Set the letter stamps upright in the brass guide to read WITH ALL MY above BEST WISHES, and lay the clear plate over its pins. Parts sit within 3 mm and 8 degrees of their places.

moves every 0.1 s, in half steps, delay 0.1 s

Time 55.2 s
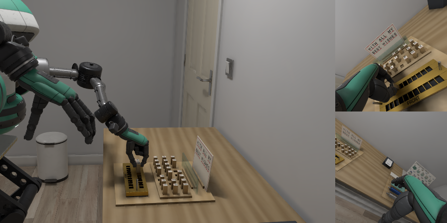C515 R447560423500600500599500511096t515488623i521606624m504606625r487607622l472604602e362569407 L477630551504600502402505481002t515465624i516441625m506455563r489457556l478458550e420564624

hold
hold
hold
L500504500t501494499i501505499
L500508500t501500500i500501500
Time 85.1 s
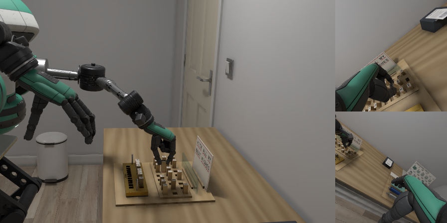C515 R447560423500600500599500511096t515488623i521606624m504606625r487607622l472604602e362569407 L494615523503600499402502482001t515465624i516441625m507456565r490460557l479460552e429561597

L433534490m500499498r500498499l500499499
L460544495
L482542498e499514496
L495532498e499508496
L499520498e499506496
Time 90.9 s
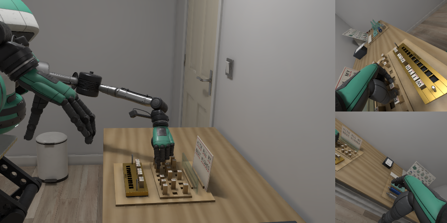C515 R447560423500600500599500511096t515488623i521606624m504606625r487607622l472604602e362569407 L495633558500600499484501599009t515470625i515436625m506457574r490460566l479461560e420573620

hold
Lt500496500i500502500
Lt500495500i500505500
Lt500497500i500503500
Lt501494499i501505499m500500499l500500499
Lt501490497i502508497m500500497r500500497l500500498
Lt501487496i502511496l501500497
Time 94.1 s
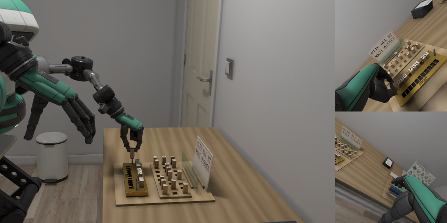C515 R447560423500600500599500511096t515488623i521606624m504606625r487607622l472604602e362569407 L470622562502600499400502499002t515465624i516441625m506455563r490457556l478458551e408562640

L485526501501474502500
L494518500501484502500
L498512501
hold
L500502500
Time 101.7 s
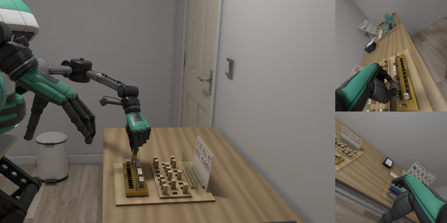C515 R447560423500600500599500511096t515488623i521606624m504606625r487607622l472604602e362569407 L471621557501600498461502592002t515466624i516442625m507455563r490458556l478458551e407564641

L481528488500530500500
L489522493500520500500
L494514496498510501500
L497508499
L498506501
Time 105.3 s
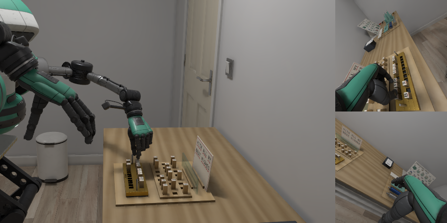C515 R447560423500600500599500511096t515488623i521606624m504606625r487607622l472604602e362569407 L477624559500600498448502585009t515470624i515436625m507456571r490459565l478461559e407564641

L537500521500464500500m500500502
L534500520502464499500m499500502
L534500520502464499500
L536498519500462500500m500500502
L537500521500462500500
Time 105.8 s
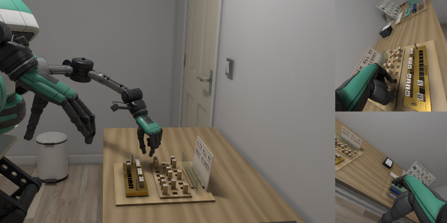C515 R447560423500600500599500511096t515488623i521606624m504606625r487607622l472604602e362569407 L487624565500600498422501562009t515470624i515436625m506457574r490459566l479461559e408561640

L535500522500464500500
L534500520500464500500
L537498521502462499500
L537500521502462499500e514494485
L536500519500464500500e515494482
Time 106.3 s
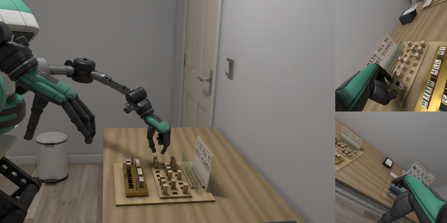C515 R447560423500600500599500511096t515488623i521606624m504606625r487607622l472604602e362569407 L497624570500600499405501531009t515470624i515436625m506456574r490459566l479461559e412561637

L534498520500464500500
L534498520500464500500
L534502520500462500500
L534518518502462499500
L529532515502466499500
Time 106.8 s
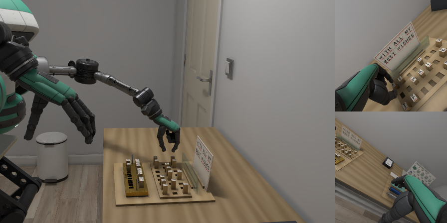C515 R447560423500600500599500511096t515488623i521606624m504606625r487607622l472604602e362569407 L507625576500600499400500497009t515470624i515436625m506456574r490459566l479461559e416562630

L519536510500476500500
L509532507500484500500
L501522504
L500512500
L500504500
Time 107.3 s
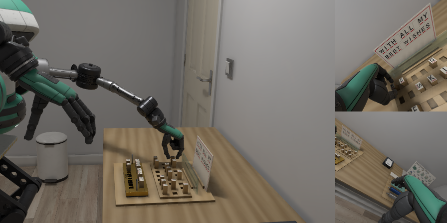C515 R447560423500600500599500511096t515488623i521606624m504606625r487607622l472604602e362569407 L509633578500600499401500483009t515470624i515436625m506456574r490459566l479461559e418566626

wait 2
L500500500t500499500i500502500
Lt500497500i500504500
Li500504500
Lt500497500i500504500
Lt500497500
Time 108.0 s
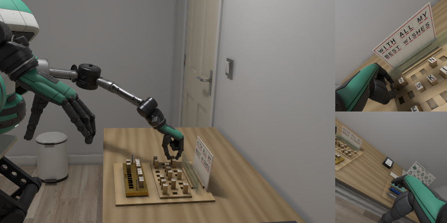C515 R447560423500600500599500511096t515488623i521606624m504606625r487607622l472604602e362569407 L509633577500600499401500483005t515468624i515439625m506456574r490459566l479461559e418566626

Lt500499500i500502499
Lt501495499i501506498m500500498r500500499l500500499
Lt501491497i502510496m500500497r500500497l501500497
L498498501t501490497i502510497m500500497
L498488501t501490497m500500497r500500497l501499497e501488502
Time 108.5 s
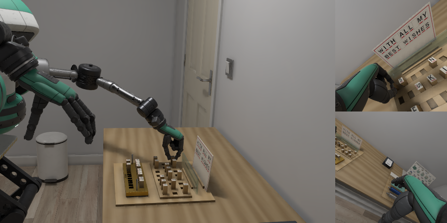C515 R447560423500600500599500511096t515488623i521606624m504606625r487607622l472604602e362569407 L509633577500600499401500483002t515466624i516442625m507456572r490459564l479461557e418566626

L497472499m500500497r500500497l501500497e501480504
L485450493m500500497l500500498
L467438484m500500497r500500497l500500498
L446440474502498499500
L424454465m500500497r500499497l500499498
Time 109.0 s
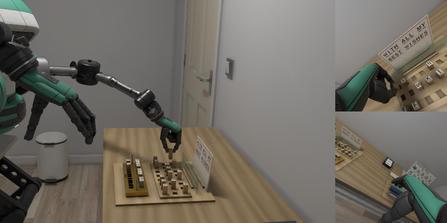C515 R447560423499600500599501511096t515488623i521606624m504606625r487607622l472604602e362569407 L504622575501600499401501483002t515466624i516442625m507456568r490460560l479461554e416559631

L414474460500498500500e483484525
L411490459m500500497r500499498e489490517
L411500459e491496512
L411502459502498499500m500499498r500499499l500499499e496500506
L418500461
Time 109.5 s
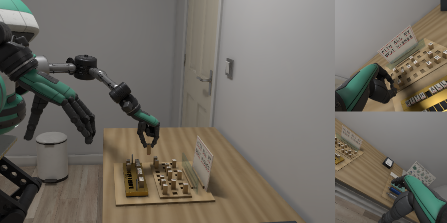C515 R447560423500600500599500511096t515488623i521606624m504606625r487607622l472604602e362569407 L481617565502600499402502482002t515466624i517442625m507456564r490459557l479460552e413557635

L429504466
L452518479m500500499r499499499l500499500
L475536490
L490542495e504512494
L497536499
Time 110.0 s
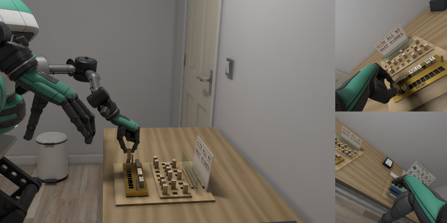C515 R447560423500600500599500511096t515488623i521606624m504606625r487607622l472604602e362569407 L468622558502600500402502481003t515466624i517442625m507455563r490457556l478458551e414560634

L500524500
L500514500
hold
hold
hold
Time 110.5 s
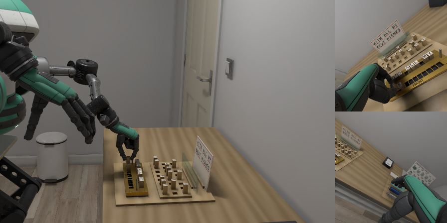C515 R447560423500600500599500511096t515488623i521606624m504606625r487607622l472604602e362569407 L468627558502600500402502481003t515466624i517442625m507455563r490457556l478458551e414562634

L500504500
L500510500
L500510500t502490497i501509497
L500508500
L500508500
L498508501
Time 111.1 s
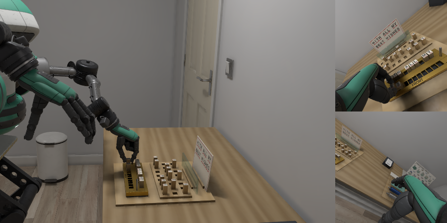C515 R447560423500600500599500511096t515488623i521606624m504606625r487607622l472604602e362569407 L468629558502600500402502481002t516466624i516442625m507455563r490457556l478458551e414563633

L498506501
L500504500
hold
hold
hold
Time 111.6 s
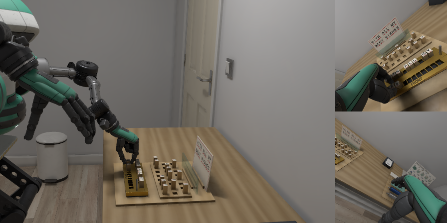C515 R447560423500600500599500511096t515488623i521606624m504606625r487607622l472604602e362569407 L468631558502600500402502481002t516466624i516442625m507455563r490457556l478458551e414564633

L500504500t501495499i501504499
L500510500t500499500i500501500
L500508500t500501500i500499500
L500504500t500502500i500499500
Lt500502500i500498500
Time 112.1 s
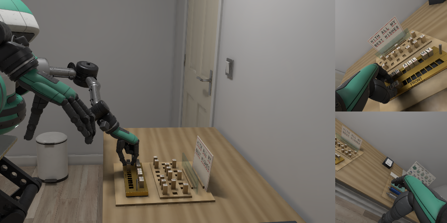C515 R447560423500600500599500511096t515488623i521606624m504606625r487607622l472604602e362569407 L468632558502600500402502481005t515468624i516440625m507455563r490457556l478458551e414565633

L498496501t500502500
L498486501i499498500m500500501r500500501
L503472501i499497500m500500502r500502503l500500503
L514456510t500501500m500501507r500502506l501502505
L528450520m500501505r500501504l501502506e493472511
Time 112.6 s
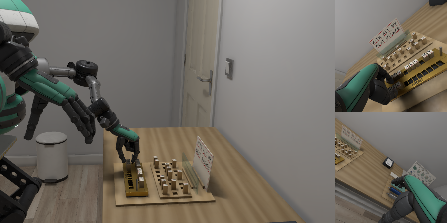C515 R447560422500600500599500511096t515488623i521606624m504606625r487607622l472604602e362569407 L469626559502600500402502481009t515470624i515437625m507456565r490459559l478459554e414562634

L550466533499502503500m499501507e491478512
L569488546m499500505r500500502e491488512
L576512554m500500505l500500502e494500508
L576524552500502500500r500500502e499508503
L561532542r500500502e501512497
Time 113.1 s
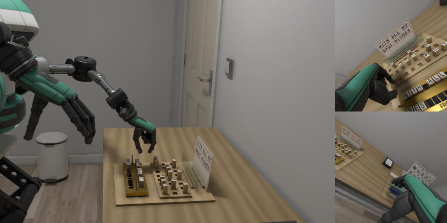C515 R447560423500600500599500511096t515488623i521606624m504606625r487607622l472604602e362569407 L487625571500600500402500483009t515470624i515436625m506457574r490459563l478460559e412560636

L542536530498502501500r500500502l501501501
L520530514
L506524504r500500501
L500516500
L500510500
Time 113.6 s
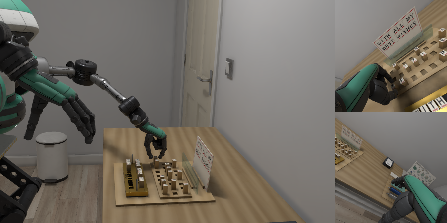C515 R447560423500600500599500511096t515488623i521606624m504606625r487607622l472604602e362569407 L492632575500600499401500484009t515470624i515436625m507457574r490459565l479461560e413563635

hold
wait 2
Lt500496500i500505500
hold
Lt500496500
Lt500499500i500502499
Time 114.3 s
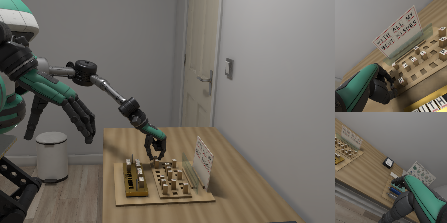C515 R447560423500600500599500511096t515488623i521606624m504606625r487607622l472604602e362569407 L492633575500600499401500484004t515467624i515440626m507457574r490459565l479461560e413563635

Lt500495499i501506498m500500499r500500499l500500499
Lt501491497i502510497m500500497r500500497l500500497
L500494500t501489497i502510497l501500497
L500488500i502510497m500500497r500500497
L497476499i501510497m500500497r500500497l501499497
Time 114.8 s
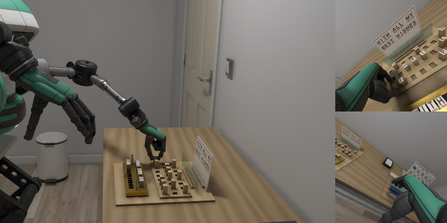C515 R447560423500600500599500511096t515488623i521606624m504606625r487607622l472604602e362569407 L492632575500600499401500484002t515466624i516442625m507456571r490459563l479461557e413563635

L494464496m500500497
L483456483t501490497m500500497r500500497l500500498
L466454463502498499500m500500497r500499497l500500498
L452458447e509478490
L443470435502498499500m500500497r500499498l500499498e515482482
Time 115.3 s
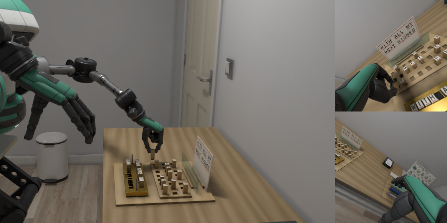C515 R447560423500600500599500511096t515488623i521606624m504606625r487607622l472604602e362569407 L487622569501600499402501483002t515466624i516442625m507456567r490459558l479460553e413559635

L437484431e517494477
L435494430500498500500e522500471
L445500439500498500500m500499498r500499499l500499499
L459500455
L475508473500500500500
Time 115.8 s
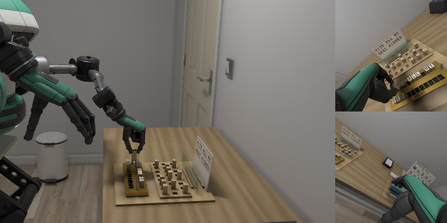C515 R447560422500600500599500511096t515488623i521606624m504606625r487607622l472604602e362569407 L471619552502600500402502481002t515466624i516442625m507455564r490458557l478459552e418558628

L488524489
L497534499
L500534500
L500526500
L500516500
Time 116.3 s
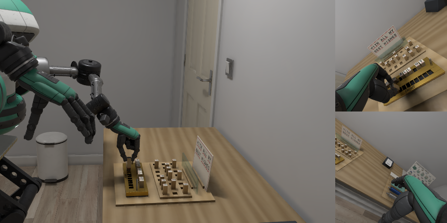C515 R447560423500600500599500511096t515488623i521606624m504606625r487607622l472604602e362569407 L469626550502600500402502481002t515466624i516442625m507455563r490458556l478459551e419562627

hold
hold
hold
L500506500
L500510500
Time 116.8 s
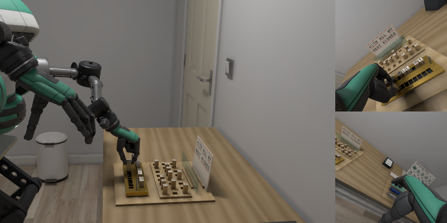C515 R447560423500600500599500511096t515488623i521606624m504606625r487607622l472604602e362569407 L469628549502600500402502481002t515466624i516442625m507455563r490458556l478459551e419563626

L498510501
L500508500
L501508502e501496497
L500508500
L500506500
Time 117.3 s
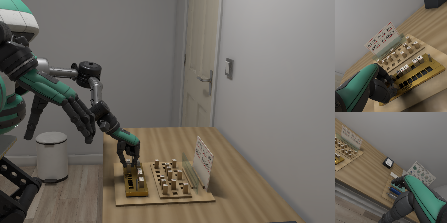C515 R447560423500600500599500511096t515488623i521606624m504606625r487607622l472604602e362569407 L469630550502600500402502481002t515466624i516442625m507455563r490458556l478459551e419563626

hold
hold
hold
L500504500t501495499i501505499
L500510500t499500500i500501500
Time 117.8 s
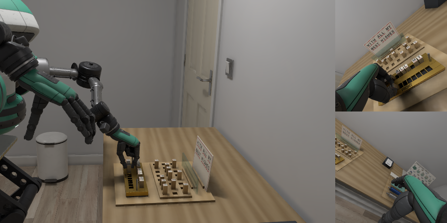C515 R447560423500600500599500511096t515488623i521606624m504606625r487607622l472604602e362569407 L469631550502600500402502481003t515466624i516441625m507455563r490458556l478459551e419564626

L500510500t500501500i500499500
Lt500502500i500498500
hold
L498498501t500502500i499498500
L498496501i499497500m500500501r500500501l500500501
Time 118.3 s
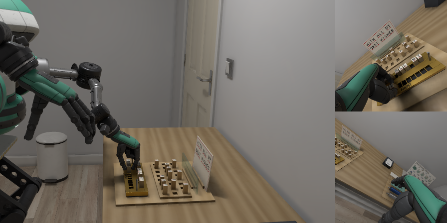C515 R447560423500600500599500511096t515488623i521606624m504606625r487607622l472604602e362569407 L469632550502600500402502481007t515469624i516439626m507455563r490458556l478459551e419565626

L500492500m500502504r500501502
L500486500502502499500m500501507r500502506l501502505
L500480500504508499500m500500504r500500505l500501503
L507478495505520496500m499500502r500501503l501503504
L515478488507530495500m499500502r500500502l501501503
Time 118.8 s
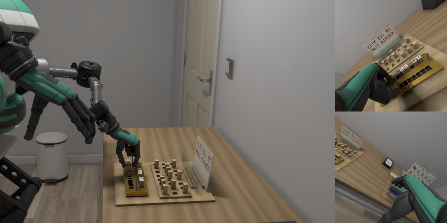C515 R447560422500600500599500511096t515488623i521606624m504606625r487607622l472604602e362569407 L470628549503600502401504489008t515470624i515436626m507456569r490459562l478461556e419562627

L525484481509534495500r500500502
L536490475508536493500m500500502r500500502e508482487
L539494473508536493500m500500502r500500502l500500501
L541496473509536495500m500500502l500500501
L541500471509536495500m500500502r500500502l500500501
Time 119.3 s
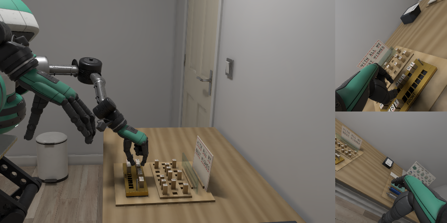C515 R447560422500600500599500511096t515488623i521606624m504606625r487607622l472604602e362569407 L479626543510599509403508522008t515470624i515436626m506457572r490459565l479461559e421559623

L541500473508536493500m500500502
L541500473508536493500m500500502
L541498473508534493500
L541498471508534493500e512488474
L541498471508536493500
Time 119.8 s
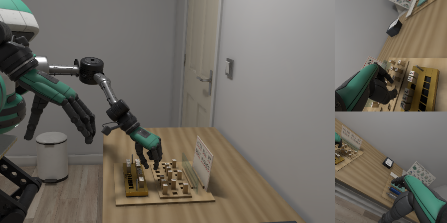C515 R447560423500600500599500511096t515488623i521606624m504606625r487607622l472604602e362569407 L491626535519597512416510554008t515470624i515436626m506457574r490459566l479461559e424557617

L541498473508536493500
L539498473508536493500
L539500473509536495500
L541500473509536495500
L541498473508536493500
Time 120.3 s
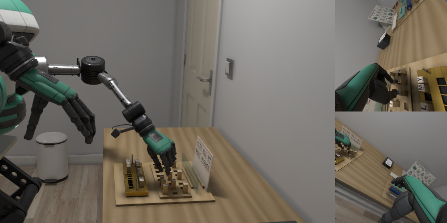C515 R447560423500600500599500511096t515488623i521606624m504606625r487607622l472604602e362569407 L503626528529595513440508580008t515470624i515436626m506457574r490459566l479461559e427556607

L540500475508536493500
L542502475508536493500
L542504475508536493500
L538506476510536492500
L531508480510536492500
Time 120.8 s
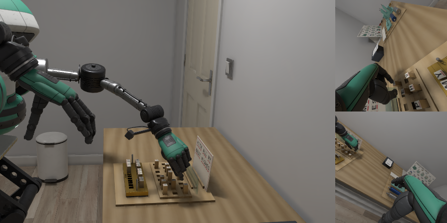C515 R447560423500600500599500511096t515488623i521606624m504606625r487607622l472604602e362569407 L514627521538592509470503595008t515470624i515436626m506457574r490459566l479461559e429564594

L521508486506526494500
L510506492503516497500
L504502499
hold
L501500502
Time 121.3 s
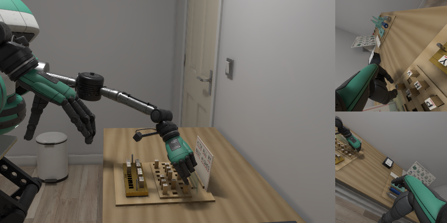C515 R447560423500600500599500511096t515488623i521606624m504606625r487607622l472604602e362569407 L517628519541591506483501599008t515470624i515436626m506457574r490459566l479461559e428568586

hold
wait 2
L498506501
L497514503
L499518503
L500518500
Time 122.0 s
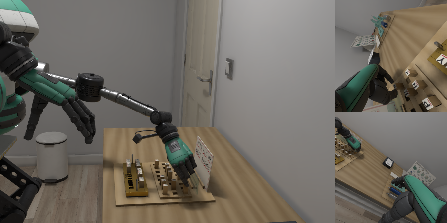C515 R447560423500600500599500511096t515488623i521606624m504606625r487607622l472604602e362569407 L517631519541591507483500599008t515470624i515436626m506457574r490459566l479461559e428569586

L499514498500502500500
L500508500
hold
L498500501
hold
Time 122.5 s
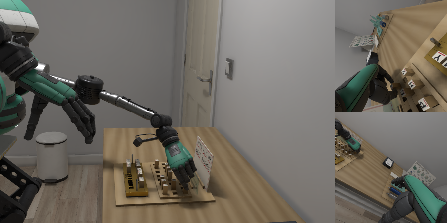C515 R447560422500600500599500511096t515488623i521606624m504606625r487607622l472604602e362569407 L517633519541591506484500599008t515470624i515436626m506457574r490459566l479461559e428571585

hold
Lt500497500i501504500
Lt500498499i500503499
Lt500494499i501508498m500500499r500500498l500499499
L500500500t500497500i500502500m500499500r500501500l500500501
Lt500498500i500503500l501500500
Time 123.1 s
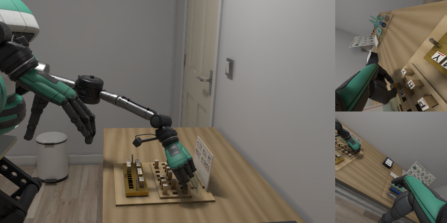C515 R447560422500600500599500511096t515488623i521606624m504606625r487607622l472604602e362569407 L517633519541591506484500599003t515467624i516441625m506457574r490459565l479461559e428571585

Lt501494498i501507498m500500498r500500498l500500498
L500498500t501490497i502511496m500500497l501500497
L500492500m500500497r500500497
L500484500t501489497i502510497m500500497r500500497l501500497
L498472501500496500500m500500497e503476514
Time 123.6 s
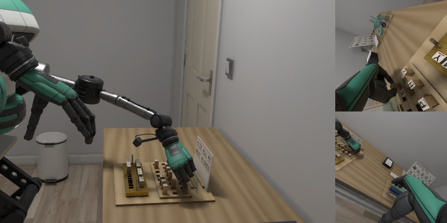C515 R447560422500600500599500511096t515488623i521606624m504606625r487607622l472604602e362569407 L517632519541591506484500599002t515466624i516442625m506456571r491460563l479461557e428570586

L494460502500490500500m500500497r500500497l500500498
L486454507500480500500t501490497m500500497r499500497l500500498
L474458511500470500500
L467468514500464500500m500500497r500499497l500499498
L461480516500464500500
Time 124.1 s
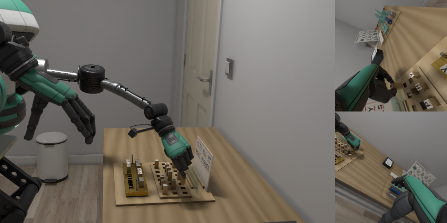C515 R447560423499600500599501511096t515488623i521606624m504606625r487607622l472604602e362569407 L513622521540591514467500594002t515466624i516442625m507456567r490460559l479461553e429556596

L459490517500464500500m500500497e496440518
L459496517498462501500m500499498r499499499l500499499e495450510
L462500518499460503500
L463500515501462502500
L463500515500464500500r500498499l500499499
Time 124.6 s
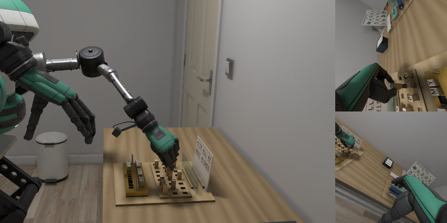C515 R447560422500600500599500511096t515488623i521606624m504606625r487607622l472604602e362569407 L502620526533591526437501577002t515466624i516442625m507455563r490459557l478459551e428545600

L463498515500462500500
L461498516500462500500
L461498516500464500500
L462498518500464500500e499488492
L462500518500462500500e500488487
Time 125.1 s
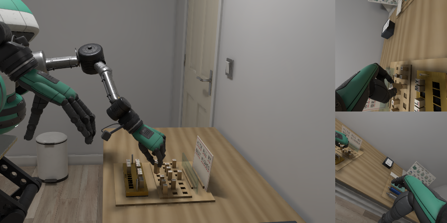C515 R447560422500600500599500511096t515488623i521606624m504606625r487607622l472604602e362569407 L491620531523591535414502552002t515466624i516442625m507455563r490457556l478458550e427543600

L464500517500462500500e501494485
L463500515501464502500e501496485
L461500516501464502500
L462500518501462502500
L462500518501462502500
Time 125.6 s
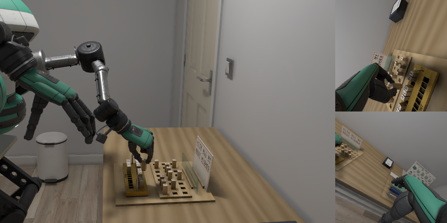C515 R447560422500600500599500511096t515488623i521606624m504606625r487607622l472604602e362569407 L481620536510591541402502519002t515466624i516442625m507455563r490457556l478458550e428542597

L462504518503464501500
L465514516503464501500
L470526513501464502500t502490497
L480528509500474500500
L489526506500484500500e503514484
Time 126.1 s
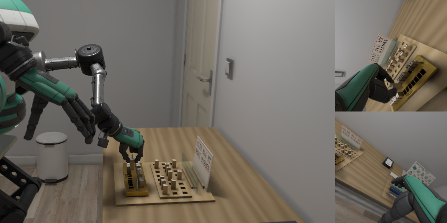C515 R447560422500600500599500511096t515488623i521606624m504606625r487607622l472604602e362569407 L471624540496591542401502486002t515466624i516442625m507455563r490457556l478458550e428546593

L497518503
L498510501501498502500
hold
hold
hold
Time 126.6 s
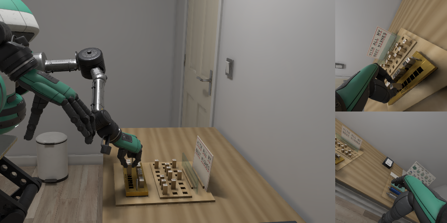C515 R447560422500600500599500511096t515488623i521606624m504606625r487607622l472604602e362569407 L470627541493591542402502481002t516466624i516442625m507455563r490457556l478458550e429547592

L500506500500504500500
L500512500500508500500
L500512500
L500508500
L500508500
L500508500
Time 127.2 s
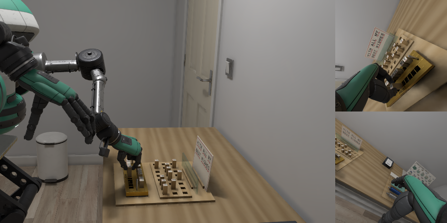C515 R447560423500600500599500511096t515488623i521606624m504606625r487607622l472604602e362569407 L470630541495591542401502484002t516466624i516442625m507455563r490457556l478458550e429548592

L500506500
L500504500
hold
hold
hold
